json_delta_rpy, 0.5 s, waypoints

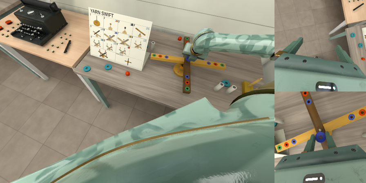R 419 -493 157, 36 -35 -87, -71 -71 0, 35. L 418 383 333, 47 18 -86, 35 -94 -1, 110. Base. Camera 99 -25 638, 43 -18 -89, -39 -92 0

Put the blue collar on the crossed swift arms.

{"right": {"position": {"x": 12.2, "y": -12.2, "z": -3.1}, "rotation": {"roll": -0.1, "pitch": 0.0, "yaw": 0.1}, "grip": 0.00}, "left": {"position": {"x": 0.4, "y": 0.0, "z": -0.2}}, "base": {"forward": 0.2, "left": 0.0, "turn_left": 0.0}}
